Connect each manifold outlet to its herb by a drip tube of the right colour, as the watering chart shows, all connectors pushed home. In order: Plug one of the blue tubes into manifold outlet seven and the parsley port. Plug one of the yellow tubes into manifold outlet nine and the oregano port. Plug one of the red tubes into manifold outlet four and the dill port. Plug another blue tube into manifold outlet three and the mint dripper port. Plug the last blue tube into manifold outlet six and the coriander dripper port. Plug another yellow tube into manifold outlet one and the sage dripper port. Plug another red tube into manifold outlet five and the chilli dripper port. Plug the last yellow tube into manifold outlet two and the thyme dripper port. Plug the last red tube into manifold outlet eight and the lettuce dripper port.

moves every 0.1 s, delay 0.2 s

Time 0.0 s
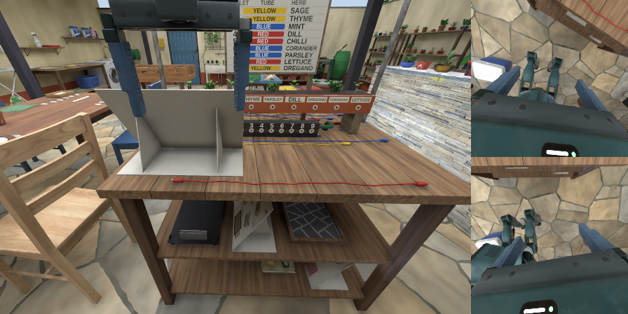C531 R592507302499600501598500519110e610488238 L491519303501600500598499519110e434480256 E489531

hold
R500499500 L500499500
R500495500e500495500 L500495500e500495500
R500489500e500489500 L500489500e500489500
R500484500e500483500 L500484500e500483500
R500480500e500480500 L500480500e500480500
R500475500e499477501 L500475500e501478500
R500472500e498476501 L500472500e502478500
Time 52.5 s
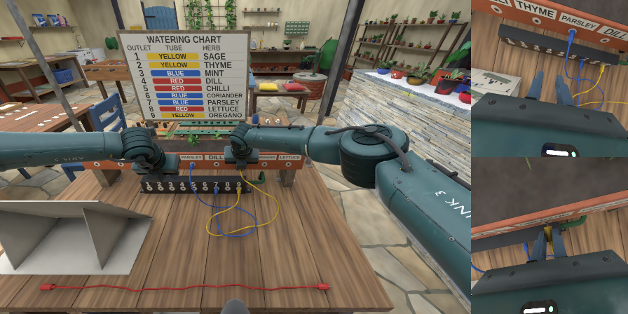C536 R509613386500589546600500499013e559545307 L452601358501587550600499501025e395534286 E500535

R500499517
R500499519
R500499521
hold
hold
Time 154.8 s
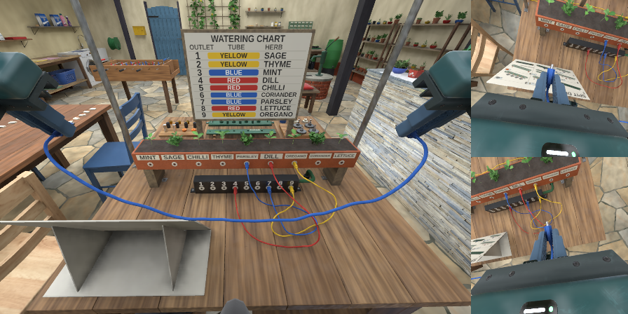C536 R577538315500587550600500500013e634519247 L432538316501586550600500499013e376525253 E500535

B501519498
B501517498
B501515498
B501513499
B501512499
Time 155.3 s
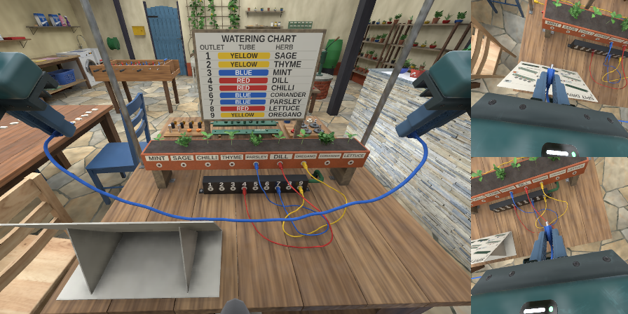C536 R577538315500587550600500500013e633519247 L432538316501586550600500499013e376525253 E500535

B501510499
B501508499
B501507499
B500505499
hold
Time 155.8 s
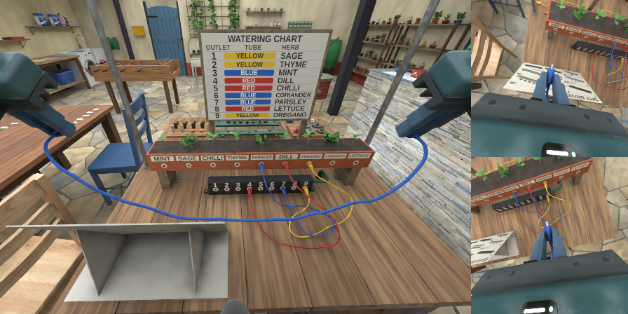C536 R577538315500587550600500500013e633519247 L432538316501586550600500499013e376525253 E500535

hold
hold
hold
hold
hold
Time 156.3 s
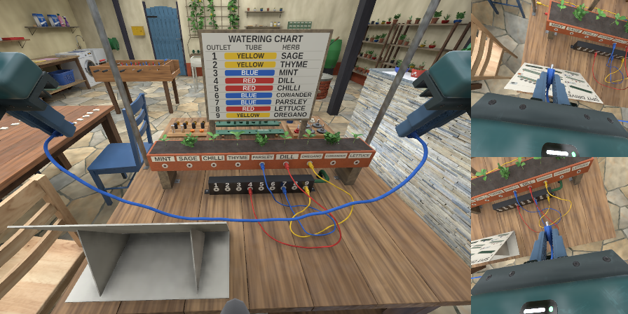C536 R577538315500587550600500500013e632519247 L432538316501586550600500499013e375525253 E500535

hold
R500500501 L500500501
R500500507 L500500507
R499500516 L499500515
R499500530 L499500527
R499499543500499500500 L499499538500499500500
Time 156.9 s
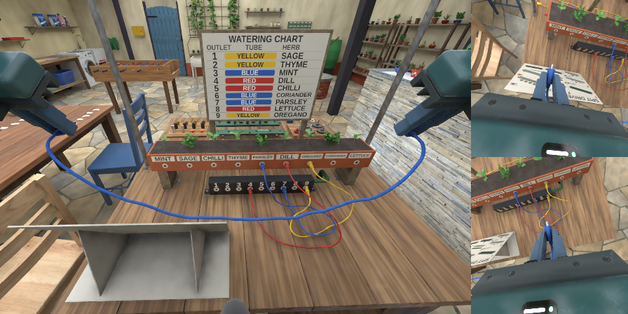C536 R577538317500587550600500500013e632519248 L432538318501586550600500499013e375525254 E500535

R499499555e483485528 L498499550500498500500
R498499562500499500500e478483533 L498499556
R496499564500499500500e474485536 L498500558500499501500
R494501560500499500500e472489536 L498501556500499501500
R487507548501499500500e475494531 L499507547
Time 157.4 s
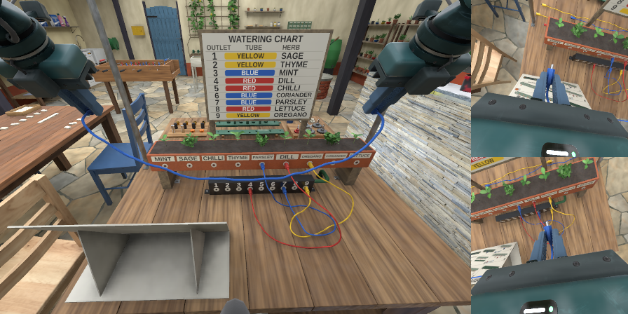C536 R576538343499587549600500501013e625513260 L431538341500587549600499501013e381522265 E500535

R479513533501499500500 L501513536500499500500
R467521514 L502521523
R458528499 L503528512
R452533488e487499513 L504534505
R449535484e484497513 L505536501
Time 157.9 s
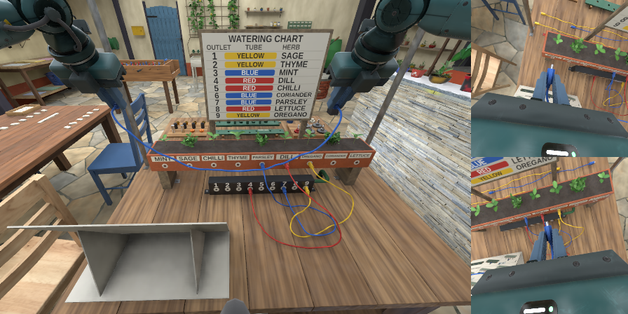C536 R565544361499587549600500502013e613510276 L431544361499587548600500503013e390521277 E500535

R448537482e480498516 L505537500
R448537482e476500519 L505537501e496510499
R449537482e472500521 L505537501
R449537482e468501522 L505537500
R449537483e464504523 L504537501
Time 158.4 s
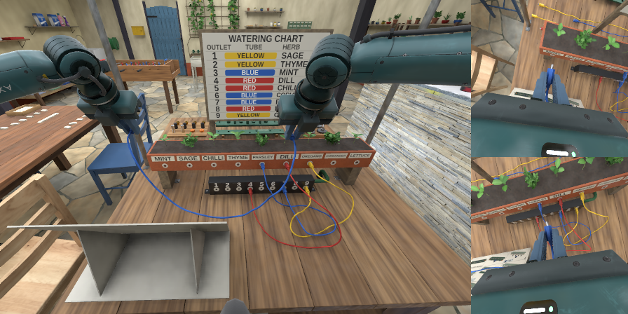C536 R538563353499587549600500502013e603509284 L434563362499587549600500503013e388527278 E500535

R450537484e461506522 L504536502
R457537489 L504534503
R466537496 L504532504
R478539505 L503529507
R488540513 L501526509
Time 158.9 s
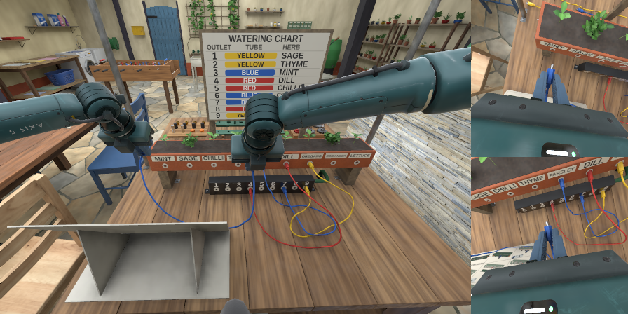C536 R514582345499587549600500502013e584511296 L436582363498587549600500503013e388533279 E500535

R494540518e486522511 L500523511
R498540521 L500522512
R499540522 L500522512
R500541523 L500522512500501500500
R500541523 L499522512
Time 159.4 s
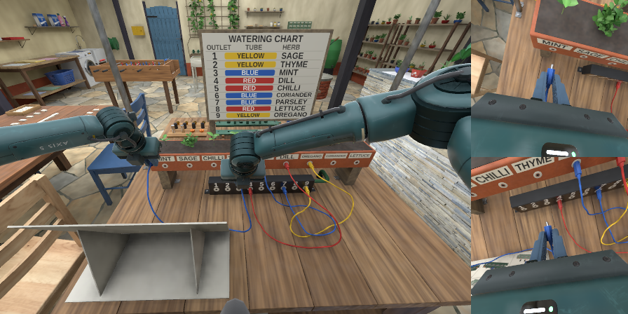C536 R509603354499587549600500502013e574523303 L437595368499587549600500503013e391538283 E500535

R499540523e485529506 L500522512
R500541522e484527504 L500522512
R500540522501499500500 L500522512
R500536520 L499520511
R499530517 L500516509
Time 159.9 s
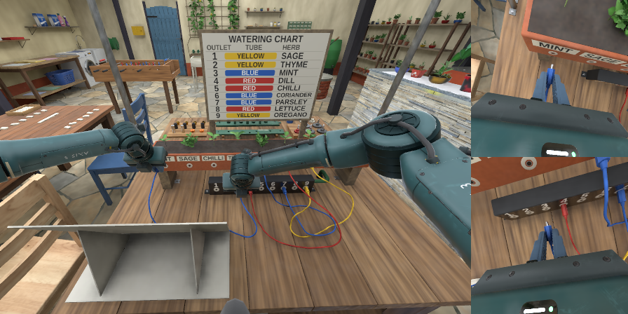C536 R509625366499587549600500502013e567539307 L436607375499587549600500502013e395543287 E500535

R499521512 L500512506
R500514508500500500500 L500507504
R500506504 L500503502
hold
hold
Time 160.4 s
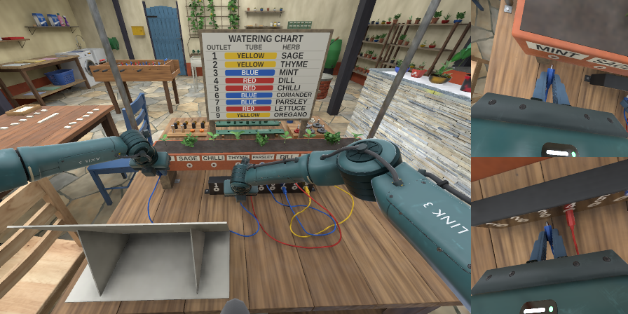C536 R509637373499587549600500503013e561551307 L436613379499587549600500502013e398547290 E500535

hold
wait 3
R499500504
R499501509501501501500
R499501510
R500500508
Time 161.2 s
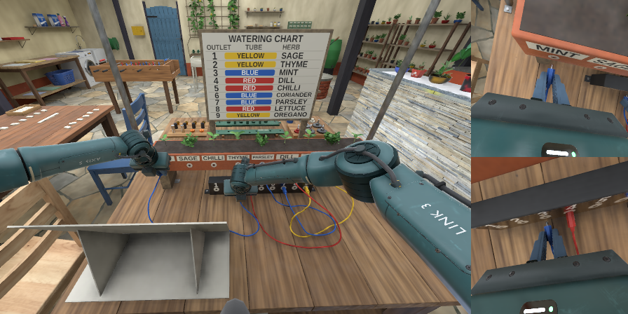C536 R508637374499587549600500503013e561552307 L436613379499587549600500502013e398547290 E500535

R500500508
R500500512
R500500515
R500501519
R500501523
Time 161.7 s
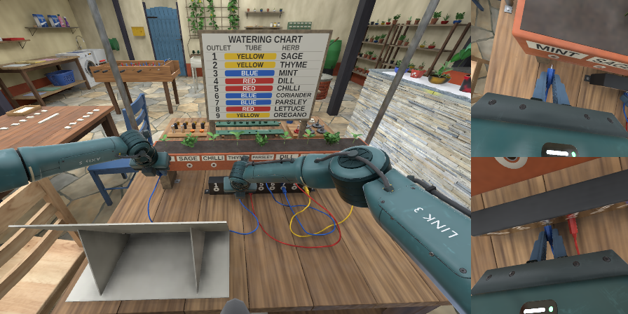C535 R508638377499588548600501501013e558555307 L436613379499587549600500503013e398547291 E500535

R500501525
R500500522
hold
R500500520 L499504504
R500500518
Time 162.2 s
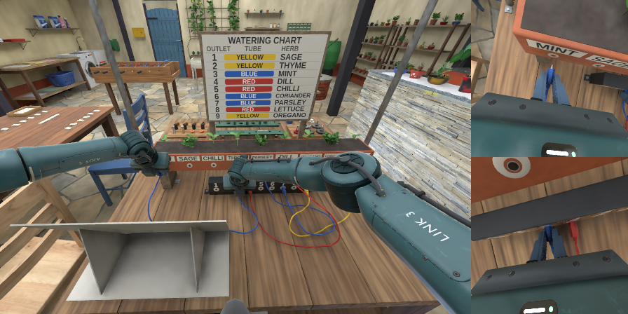C535 R508638380499589545600500502013e555558307 L436613379499587549600500503013e398548292 E500535

R500500513e499496501
R500500508
R500500506
R500500504
hold
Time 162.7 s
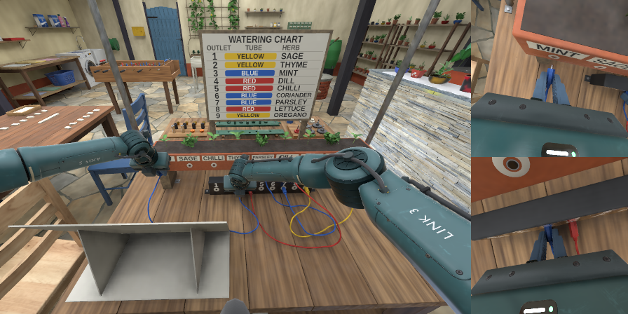C536 R508638378499588547600500502013e557555306 L436613379499587549600500502013e398547291 E500535

hold
R500500500500500500500
hold
hold
hold
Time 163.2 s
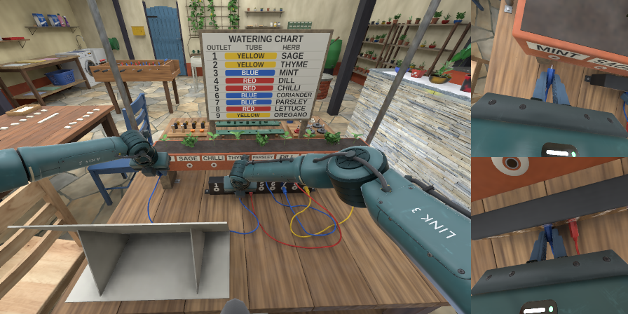C536 R508638378499588548600501502013e557555306 L436613379499587549600500503013e398547290 E500535

R500500500500500500512 L501500505501499499500
L501500509
L501501509
L501500508
L500500509
L501500510
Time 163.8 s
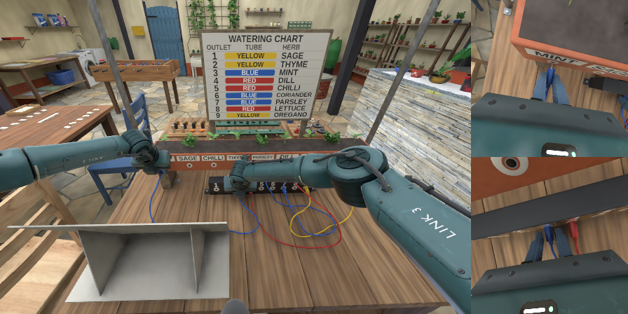C536 R508638378499588548600501502025e557555306 L436613381499587549600499503013e400548292 E500535

L500500513
L500501517
L500501520
R500503502 L500501521
L500501520
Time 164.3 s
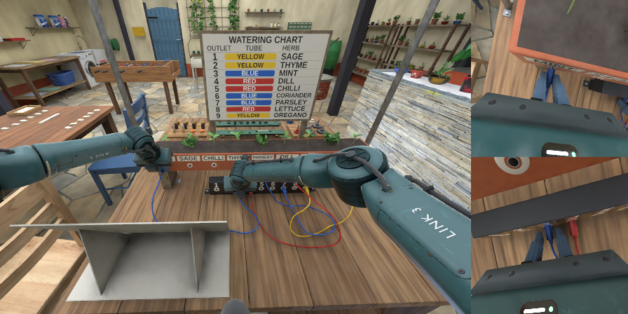C535 R508637378499587548600501502025e557555307 L436613385499588548600499504013e403549295 E500535

hold
L500501519
L500501517
L500501512
L501501507
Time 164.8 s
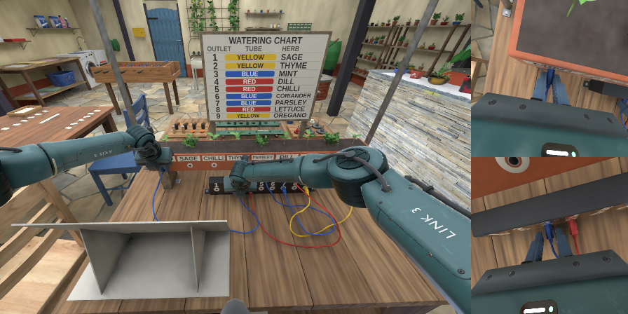C535 R508637379499587549600501502025e557555308 L436613386499589546600500504013e405549297 E500535

L501501504
L501500503
hold
L502500503
hold
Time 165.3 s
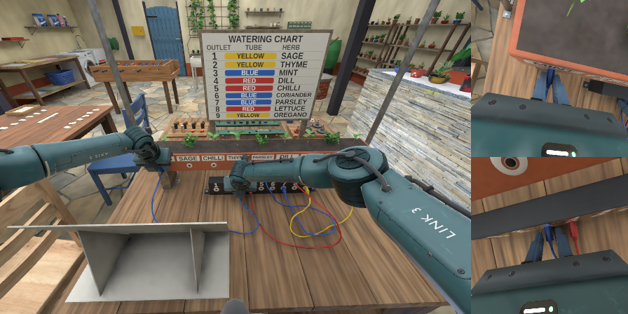C536 R508638378499588548600501502025e558555306 L436613384499588548600499504013e403548294 E500535

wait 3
R500501501501500500500 L501500502
R499501502502500500500
R499501501
R500500500
hold
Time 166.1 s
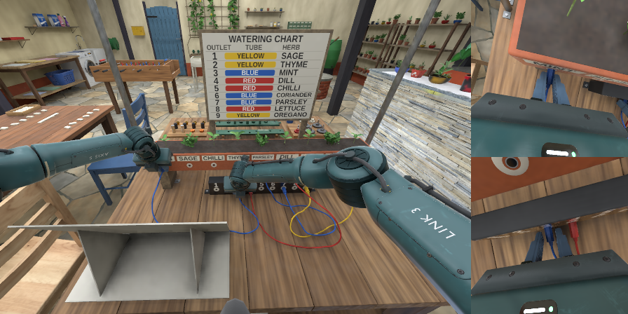C536 R508638378499587550600501502025e557555306 L436613385499587549600499504013e403549294 E500535

L500500500500500500500
hold
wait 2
L500500500500500500512
hold
hold
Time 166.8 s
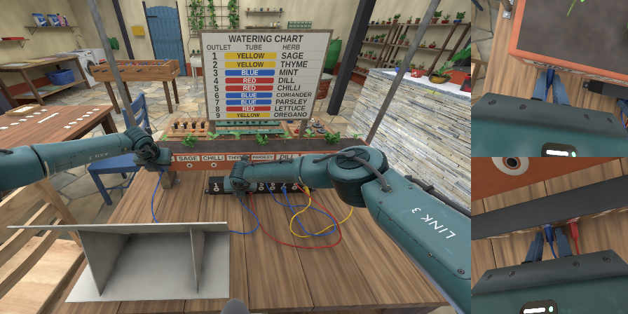C536 R508638378499587550600501502025e558555306 L436613384499587548600499504014e403548293 E500535

hold
hold
R500496499 L500498500
R500489497 L500494499501500500500
R500479491 L501488495
R501471484 L500483491
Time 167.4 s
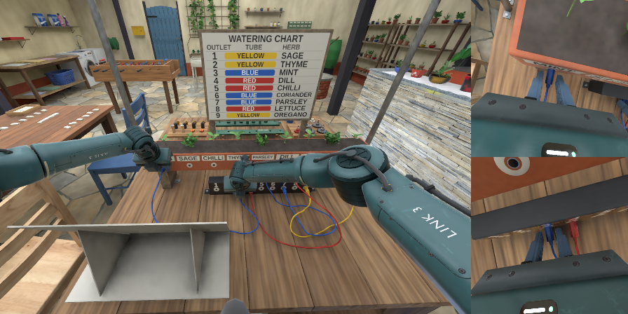C536 R508637378499587550600501502025e558554306 L436613384499587548600499504025e403548293 E500535

R501462479 L500478488
R501456476e518461499 L500475486
R501452473e518457496 L500473485
R501452472 L500473485
R501452473 L501473485
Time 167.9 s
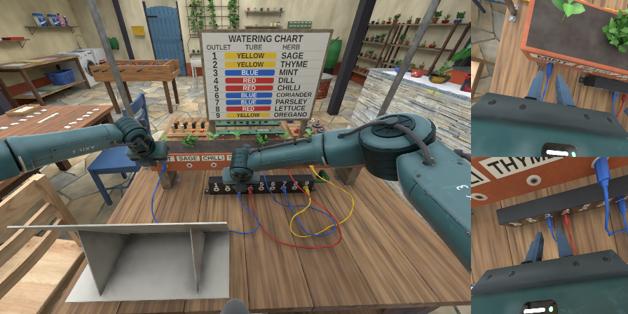C536 R508619368498587550600501502025e566540307 L436602379499587549600499504025e398544290 E500535

R501452473 L501473485
R501452473e514465488 L500473484
R502452473 L500473484
R507454473 L502472480
R514457472 L504471475
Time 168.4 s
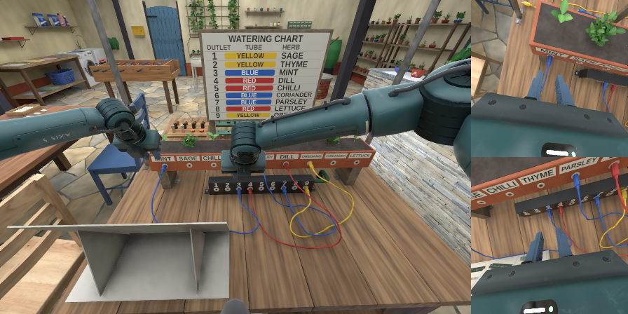C536 R509594354498586550600501502025e575522302 L436588371499587549600499503025e392538284 E500535

R524461471 L506470467500500500500
R533463470e537477474 L508469460
R540465469e542480469 L510469455500501500500
R544467469499501500500 L512469451500501500500
R546468469 L512469450500501500500
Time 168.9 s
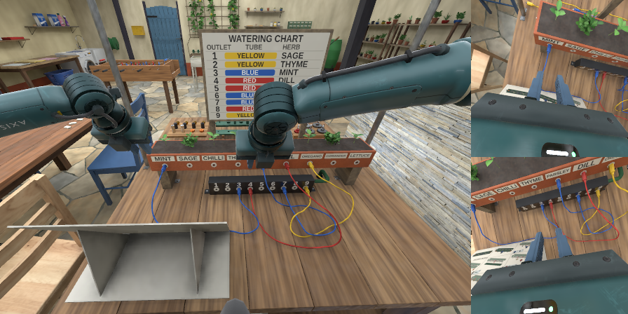C536 R520572339498586550600501502025e589508292 L439573354499587550600499503025e386532277 E500535

R547468469499501499500 L512469449500501500500e491488481
R547468469500501499500 L512468449500501500500e493487483
R546468469 L512468450500501500500e496485485
R542471472 L511471454
R537475475 L510475460
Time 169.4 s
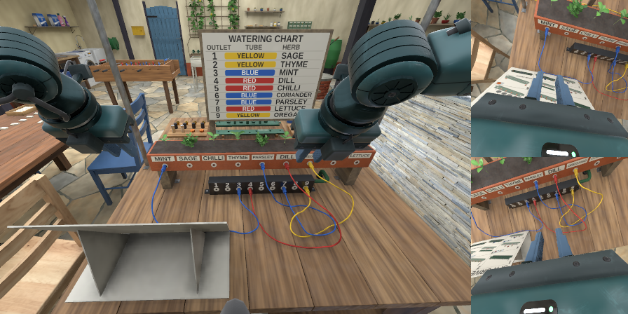C536 R544556322499586551600500501025e613505272 L445557328500586551600500501025e381527267 E500535

R528481482499501499500 L507482470499501500500
R519487488 L505488481
R509493495 L503494490
R503498499
hold
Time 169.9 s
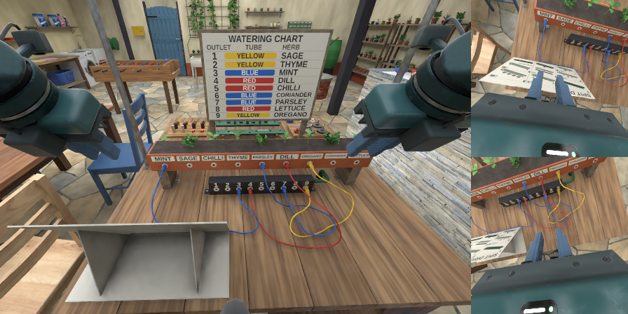C536 R559545312500586550600500500025e626511256 L449546311500586551600500500025e380521262 E500535

R500500500
hold
hold
hold
R501499500
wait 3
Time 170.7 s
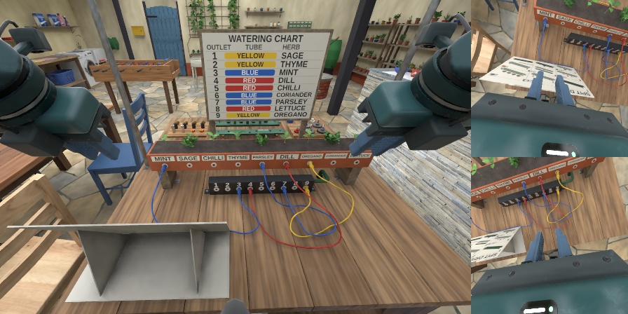C536 R559545312500587550600500500025e627511255 L449546311500586551600500500025e380521262 E500535

hold
B500499500
B500497500
B499495501
B499493501
B499491501
B499489501
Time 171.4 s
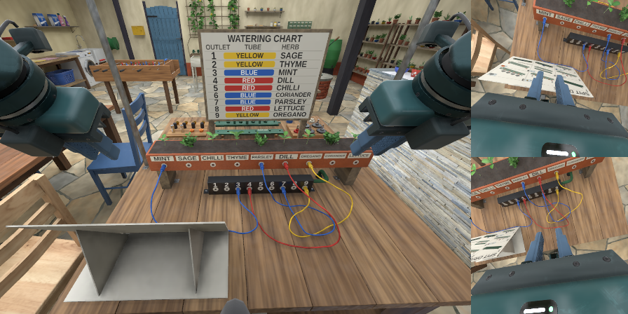C536 R559545312500587550600500500025e626511255 L449546311500586551600500500025e380521262 E500535

B498488502
B498486502
B498484502
B498482502
B498481502
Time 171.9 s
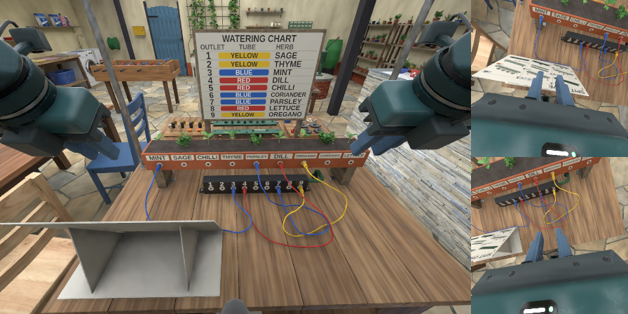C536 R559545312500587550600500500025e626511255 L449546311500586551600500500025e380521262 E500535

B498480502
B497478503
B497476503
B497474503
B497473503
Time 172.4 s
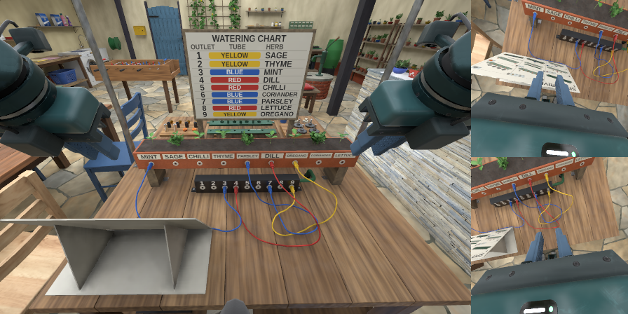C536 R559545312500587550600500500025e626511255 L449546311500586551600500500025e379521262 E500535

B496472503
B496470504
B496469504
B496467504
B496466504
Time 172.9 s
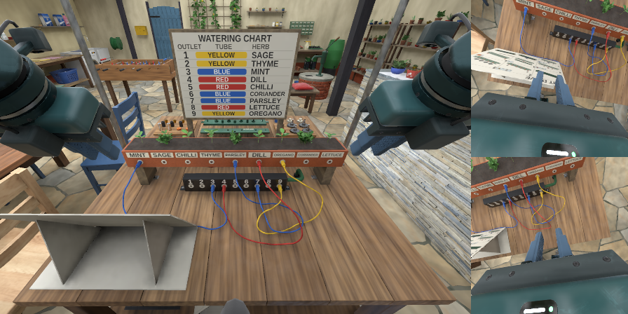C536 R559545312500587550600500500025e625511255 L449546311500586551600500500025e379521263 E500535

B496465504
B496465504
B496464504
B496462505
B495461505
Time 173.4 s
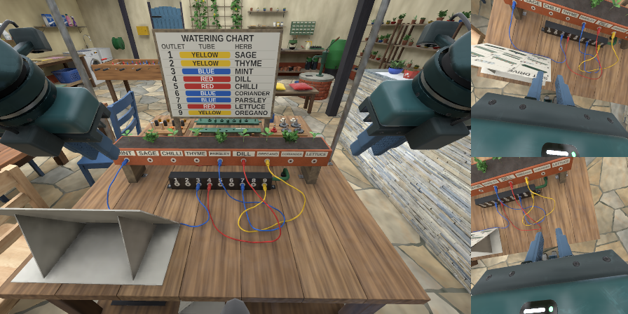C536 R559545312500587550600500500025e625511255 L449546311500586551600500500025e378521263 E500535

B495461505
B495460504
B495459505
B495459505
B495459505
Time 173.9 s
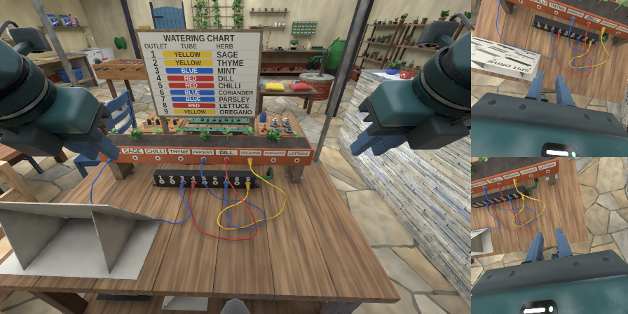C536 R559545312500587550600500500025e625511255 L449546311500586551600500500025e378521263 E500535

B495458505
B495457505
B495457505
B495457505
B495458505
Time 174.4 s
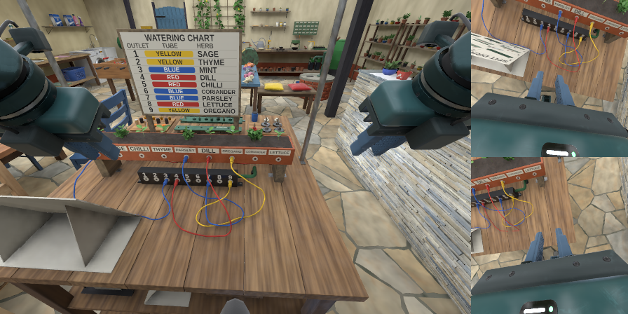C536 R559545312500587550600500500025e625511255 L449546311500586551600500500025e378521263 E500535

B495457505
B495457505
B495457505
B495458505
B495458505
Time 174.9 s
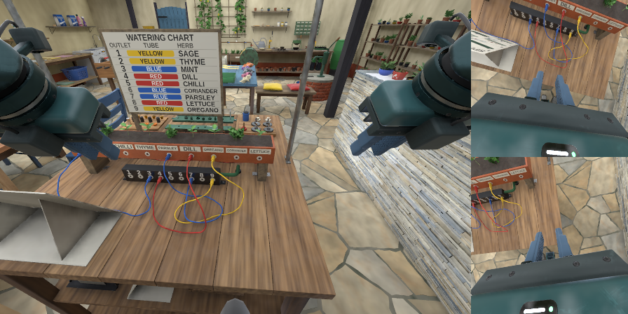C536 R559545312500587550600500500025e625511255 L449546311500586551600500500025e378521263 E500535

B495458505
B495459505
B495460505
B495460505
B495461505
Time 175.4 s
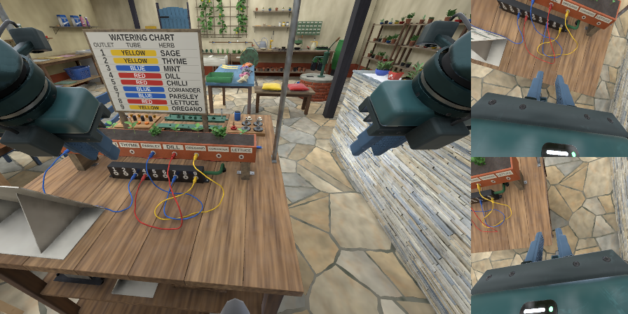C536 R559545312500587550600500500025e625511255 L449546311500586551600500500025e378521263 E500535

B495462505
B496463504
B496463504
B496464504
B496465504
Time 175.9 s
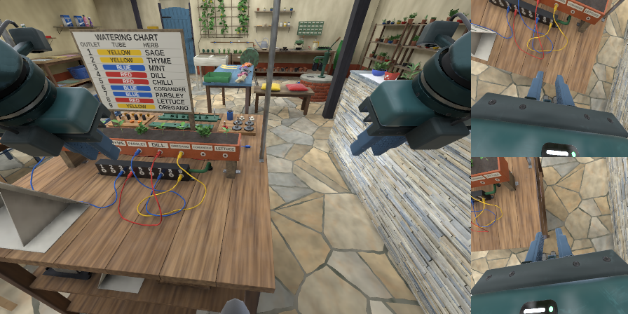C536 R559545312500587550600500500025e625512255 L449546311500586551600500500025e378521263 E500535

B496467504
B496468504
B496469504
B496470504
B496472503
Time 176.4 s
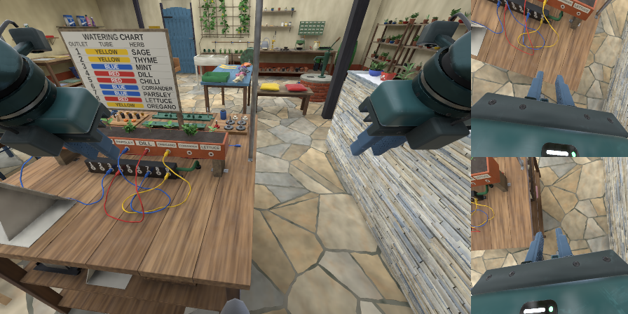C536 R559545312500587550600500500025e625511255 L449546311500586551600500500025e379521263 E500535

B497473503
B497475503
B497476503
B497478503
B498479502
